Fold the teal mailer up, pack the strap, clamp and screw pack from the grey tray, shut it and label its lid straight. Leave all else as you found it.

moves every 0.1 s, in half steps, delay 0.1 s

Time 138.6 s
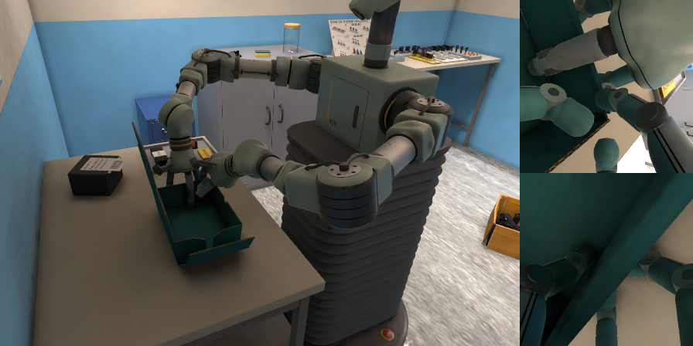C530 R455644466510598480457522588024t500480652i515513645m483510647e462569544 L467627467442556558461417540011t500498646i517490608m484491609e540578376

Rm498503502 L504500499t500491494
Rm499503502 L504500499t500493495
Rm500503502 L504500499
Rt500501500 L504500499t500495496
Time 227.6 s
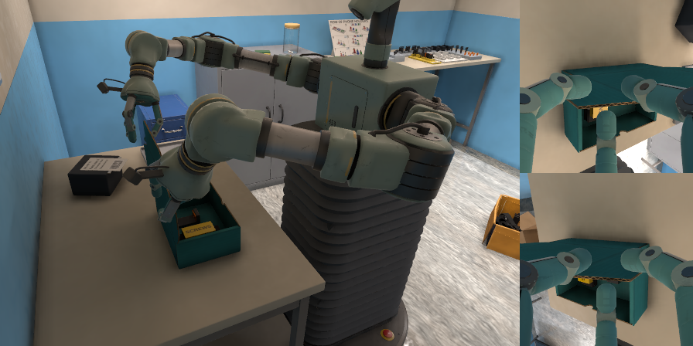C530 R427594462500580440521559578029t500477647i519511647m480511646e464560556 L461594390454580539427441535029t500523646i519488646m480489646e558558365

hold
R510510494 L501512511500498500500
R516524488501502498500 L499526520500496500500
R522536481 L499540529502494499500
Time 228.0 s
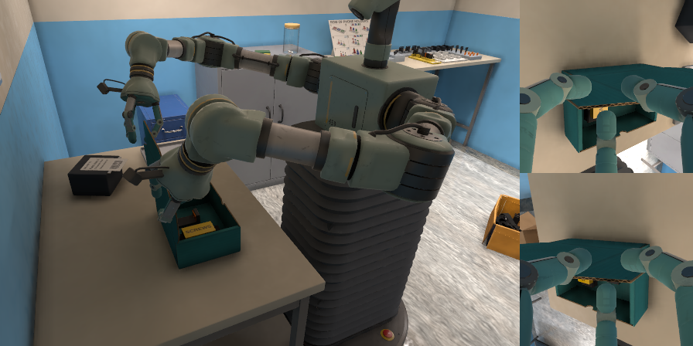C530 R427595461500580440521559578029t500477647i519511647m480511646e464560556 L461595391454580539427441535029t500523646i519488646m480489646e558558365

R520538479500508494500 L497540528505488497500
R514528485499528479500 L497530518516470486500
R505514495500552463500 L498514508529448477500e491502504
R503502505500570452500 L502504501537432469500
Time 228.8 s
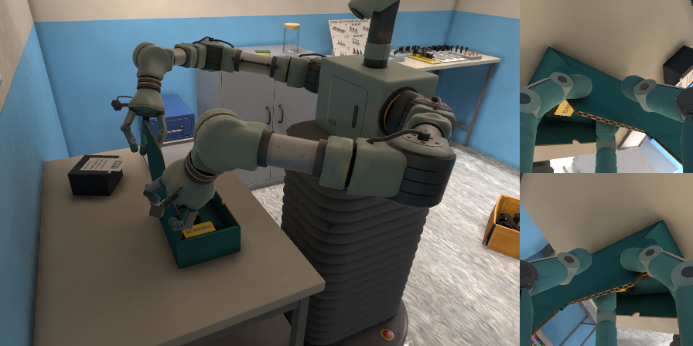C530 R431602459495581441572544554029t500477647i520511647m480512646e464563557 L461602394452581534412456479030t500523646i520489646m480488646e559560364

R546496514500574469500i500501500 L540496527524426480500m500501500
R542498507497576466500m500498500 L534498528528424481500m500502500
R539498500497576466500i498503500m500497500 L525498531528422481500
R537500493496580470500 L518500534527418484500i497497500m500504500
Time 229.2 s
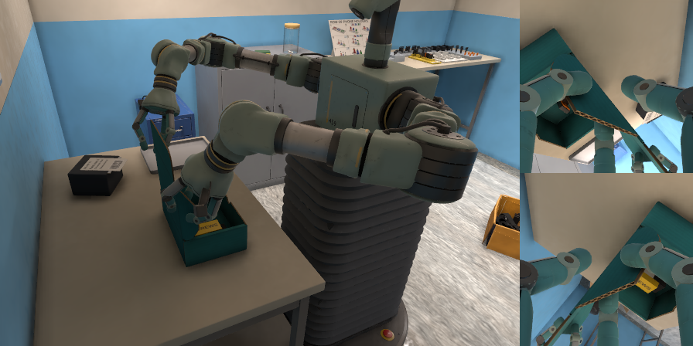C530 R437602462486583446594529520031t500477647i523509647m480514647e465561561 L467602398449583524425471440031t500523646i522491647m480487647e565556362

R536500489496584476500i496504499m500496500 L513500535522414487500i496497500
R535500485495588480500i495504499 L510500538519412491500i495496499
R532500480493590481500 L506500539518412494500m500502500e462472525
R529500477492588485500 L500500537518414496500i496497500e452470533
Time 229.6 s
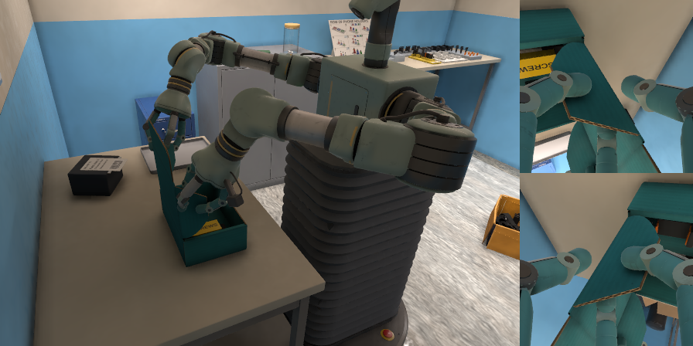C530 R442602460474584453595515474029t500477647i520511646m480511647e465558559 L469602402447584509460485410030t500523646i521489647m480489647e564553364

R525500476491584487500i497503500 L497498534515418498500m500499500
R520498479494570492500i497503500 L494498529511430499500i497497500
R514496485497548495500 L496496522504452499500
R506486500506498502500 L502486507495502497500
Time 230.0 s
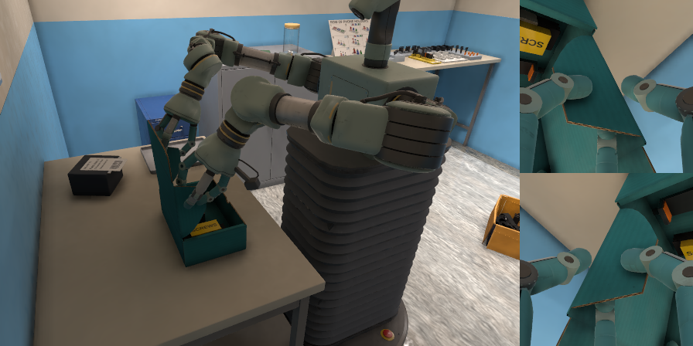C530 R445602457461585464576508435029t500477647i519511646m480510647e464555549 L469603407448585493502492400029t500523646i519489647m480489647e557548368

R500476516515450506500m501500500 L512474493486550492500
R497464528518424509500m500501500 L519462482482576491500
R497456532518420509500i499502500 L522456479481580493500i499498500
R498454531516426509500i499501500m500501500 L522454479483574493500i500499500
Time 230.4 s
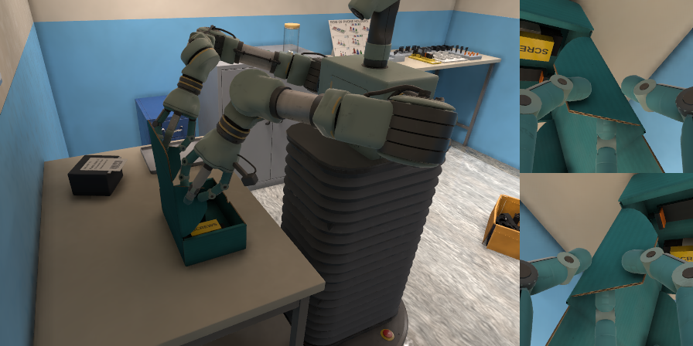C530 R445599459466586462588514454029t500477647i518513646m480510647e465553551 L471599406450587498479486403029t500523646i518487647m480489647e558546369

R497456528514432508500m500501500 L520456480485566494500
R497468520509452505500i500500501 L514468485491548495500
Ri500499500 Li501501500
Ri501498500 L505494497498510499500
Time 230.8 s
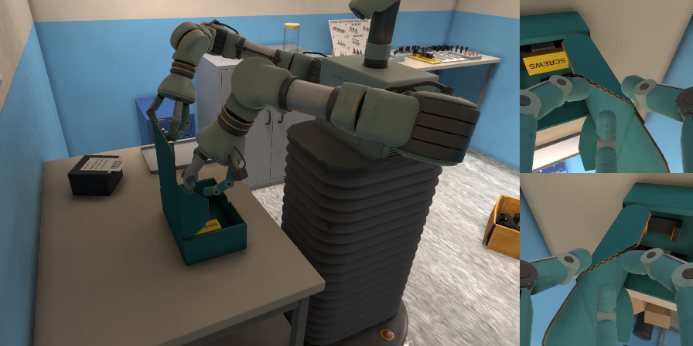C530 R445593463477588459597520488029t500477647i518514647m480511647e466550557 L473593403454588508447480417029t500523646i518487647m480489647e563544367

Ri501498500
Li501501500
hold
R507474504503496503500t500496500i504502500m496502500 L523496498t500509500i508496500m493495500
R513434506510490509500 L558494491502502501500t500511500i510495500m490494500
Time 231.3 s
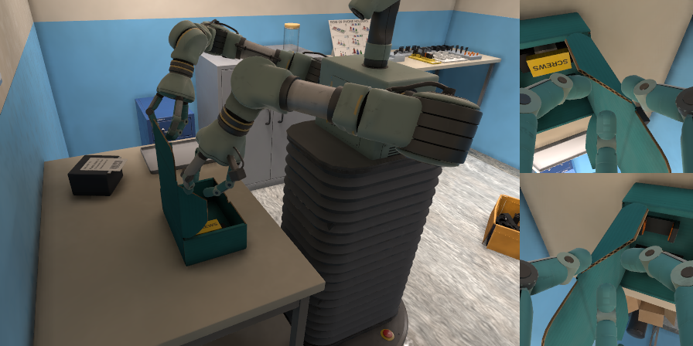C530 R445593463478588459598520490029t500477647i519511647m480511647e466550557 L474593403454588509445480419029t500523646i519488647m480489647e564545366

R522396494518482517500e526414466 L591504493508510502500m492495500
R532380473526474526500e536392435 L608524506519524505500
R536390441533468532500 L603548526527536507500
R537412410536464535500 L586570544533542507500e574580462
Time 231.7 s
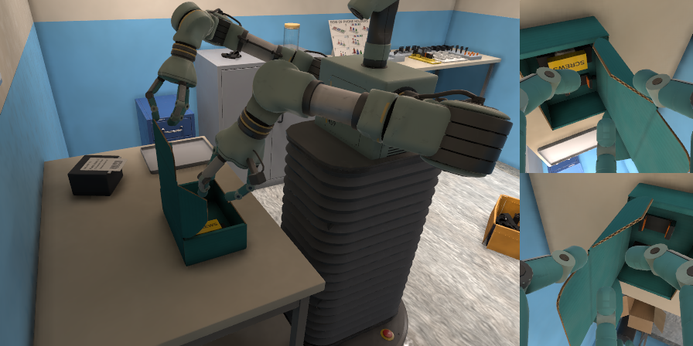C530 R447580463474589463596528500037t500473647i523513647m477513647e470539553 L485594402453587514442482421050t500533646i529484647m471483647e575548361

R531440386536462535500 L563580558535546507500
R526464374536462535500 L543588570535546507500
R517486374530468529500 L527590576535546507500
R511504383520480520500 L511590582535546509500
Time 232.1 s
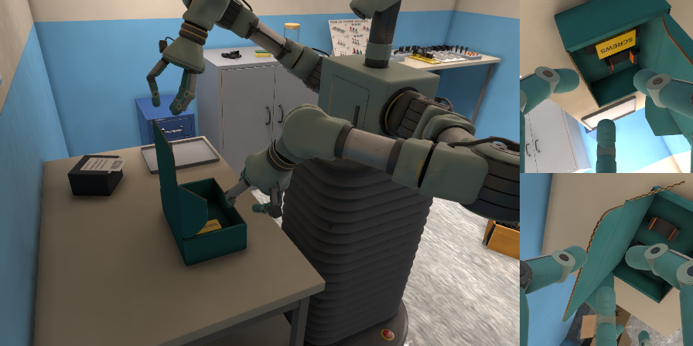C530 R452568446464590475587542527037t500473647i523513647m477513647e478524531 L497606411457580541424493435051t500534646i529483647m471483647e585561356

R505512410510490511500 L497588582531540508500
R502510447 L483582580523530506500
L480564567514518504500
L486538544
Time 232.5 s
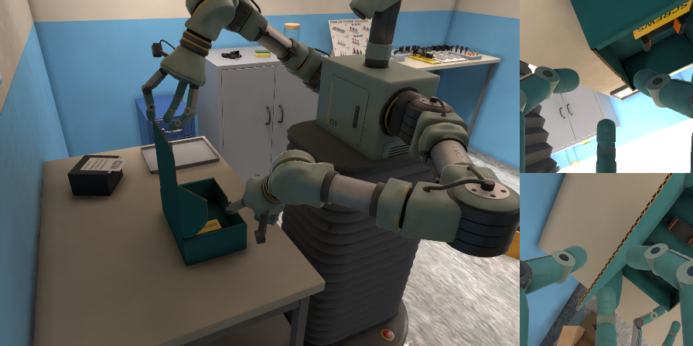C530 R453570429458589481580546539037t500473647i523513647m477513647e484524512 L498621424466569564411499454051t500534646i529483647m471483647e580574356

hold
hold
hold
hold
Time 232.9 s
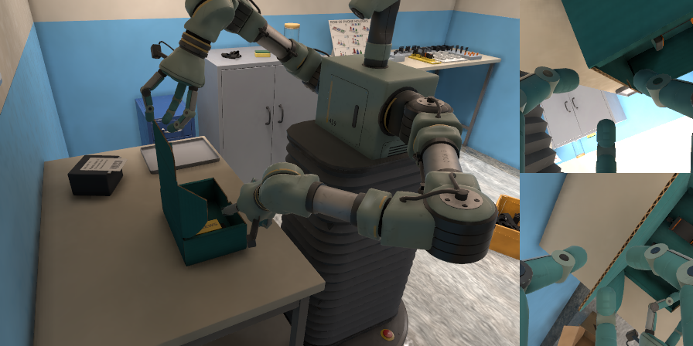C530 R453570429458588480580547538037t500473647i523513647m477513647e484524511 L496626430468567567410500457051t500534646i529483647m471483647e576577357

hold
hold
R500498506
R500498508 L499496504
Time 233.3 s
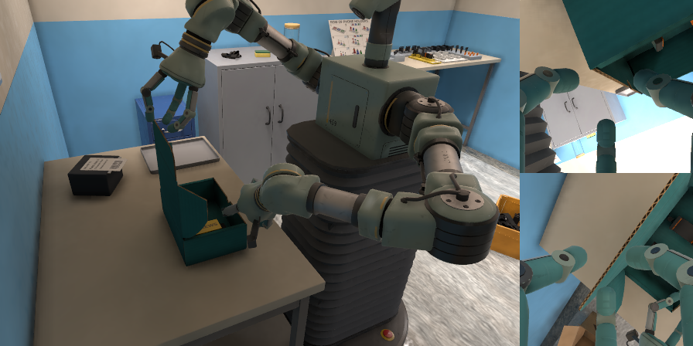C530 R453570429458588480580547538037t500473647i523513647m477513647e484524511 L496626429468567567410500457051t500534646i529483647m471483647e576577357

hold
hold
hold
hold
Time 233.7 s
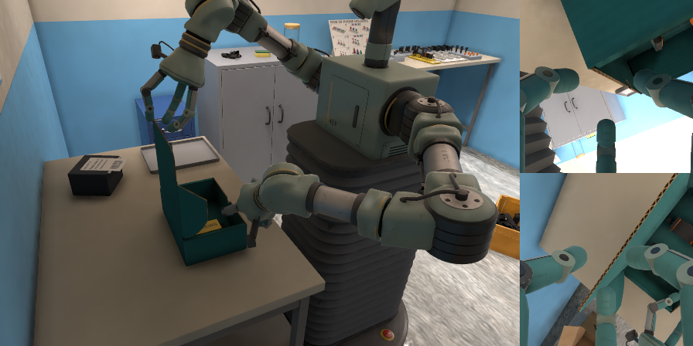C530 R453570429458588480580547538037t500473647i523513647m477513647e484524512 L495626429468567567410500457051t500534646i529483647m471483647e576577357

R504520501501500496500t500506500i495497500m505497500 L495510517
R504544501502500492500 L492524531
R502556501503500490500t500506500i495497500m505497500 L488538544
R499550502505500491500t500506500i495497500m505497500 L488540544
R499532502504500493500t500505500i495497500m505497500 L495528536
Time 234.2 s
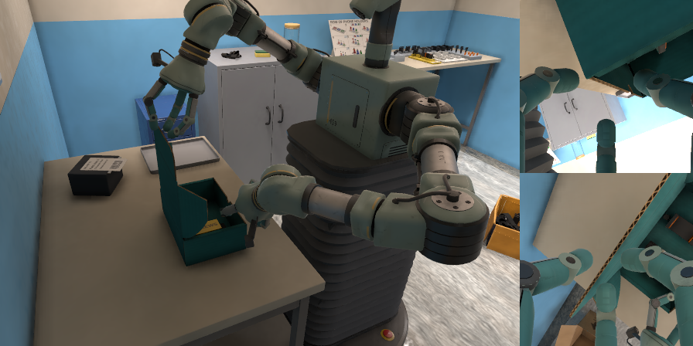C530 R453574429460589481581545539028t500479647i519511647m480511647e482527511 L495628432468567567410500457051t500534646i529483647m471483647e573579358

Rt500506500i495497500m505497500 L502512523
Rt500506500i495497500m505497500 L511502513500500500500
R501498502t500506500i495497500m505497500 L512498507
Rt500506500i495497500m505497500
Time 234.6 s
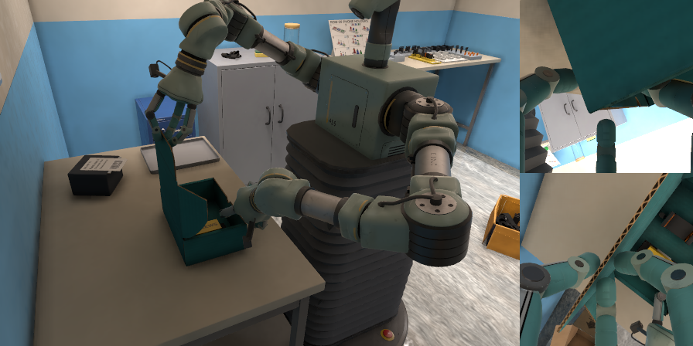C530 R453580429463591483582541540013t500486647i513508647m486508647e481529510 L494633437468567567410500457051t500534646i529483647m471483647e570581359

Rt500501499i494496499m506497499 L505498503
Rt500500499i494496499m506496499
Ri494495499m506496499
Rt500507497i494495496m506496496
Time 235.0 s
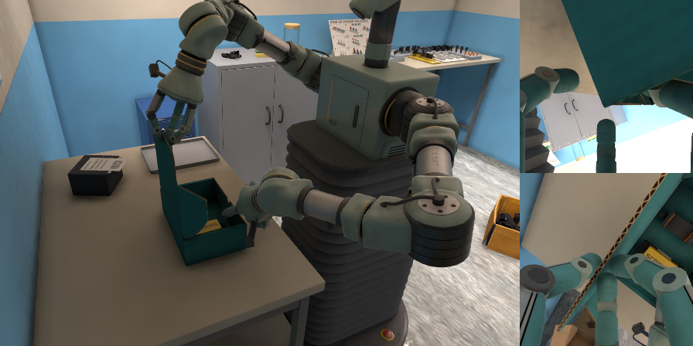C530 R453580429463591483582541540006t500487648i508506648m492506647e481529510 L495633438468567567410500457051t500534646i529483647m471483647e570581359

Rt500517492i484490488m516490488
Rt500524486i475485478m524485479
Rt500526484i473483476m526484477
hold
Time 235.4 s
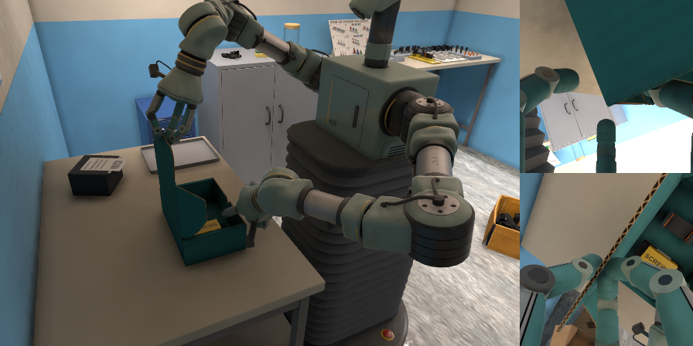C530 R453580429464592483582540540001t500488647i505505646m495505646e481529510 L495633438468567567410500457051t500534646i529483647m471483647e571581359

hold
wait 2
R501494502
L503498505
hold
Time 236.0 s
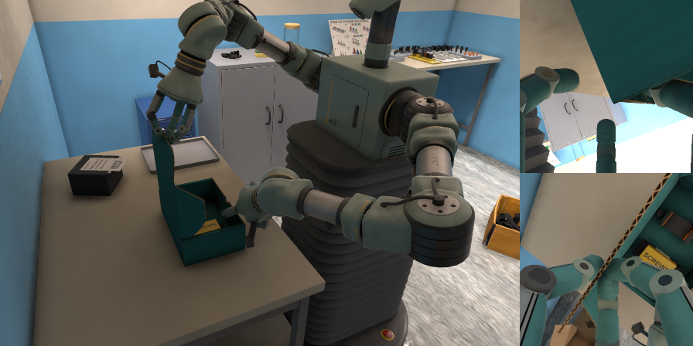C530 R453580429464592483583540540000t500489647i505505646m495505646e481529510 L495633437468567567410500457052t500534646i529483647m471483647e571581359

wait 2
R499496502
R499498502497498503500 Lt500498501
R507500506491498518500
R518504511483498533500
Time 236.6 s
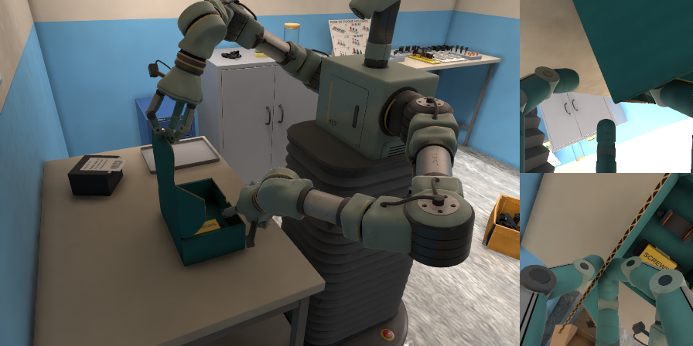C530 R453580429464592483582540540000t500490647i505505646m495505646e481529509 L495633438468567567410500457052t500535647i529483647m471483647e571581359

R531510517477500546500 Lt500497499
R536516520476500550500 L503496503
R538524521476500550500
R535532518477500548500
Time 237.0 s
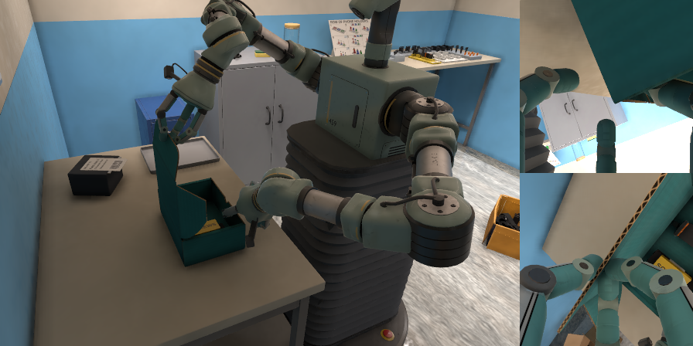C530 R455580430449582475574557536001t500489647i505505646m495505646e480527516 L495633438468567567410500457052t500535647i529483647m471483647e571581359

R529540516477500546500
R525548513478500544500
R518554509481500538500 Lt500496499
R512556507485500531500 Lt500496498
